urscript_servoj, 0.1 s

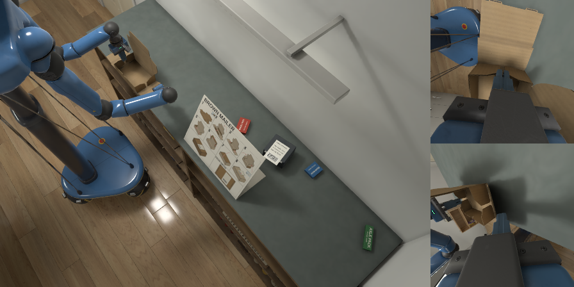R joints 22 9 86 43 -111 -14, 455 -215 64, -3 71 -71, 3 -71 -71, 0. L joints -16 4 103 0 -107 107, 444 114 58, 1 0 -100, 100 3 1, 3. Torso joints 788. Base. Camera 79 -1269 1574, 26 37 -89, 79 -61 -2
servoj([0.3881, 0.1561, 1.5063, 0.7571, -1.9368, -0.2472]) # right
rq_move(255) # right
servoj([-0.2718, 0.0676, 1.8027, -0.0007, -1.8599, 1.8730]) # left
rq_move(247) # left
set_torso([0.788])
set_base([0.000, 0.000, 0.0000])

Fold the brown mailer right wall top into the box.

servoj([0.3170, 0.1284, 1.6227, 0.7916, -1.9517, -0.1257]) # right
rq_move(214) # right
servoj([-0.2701, 0.0669, 1.7807, 0.0045, -1.8460, 1.8723]) # left
rq_move(236) # left
set_base([0.000, 0.000, -0.0002])
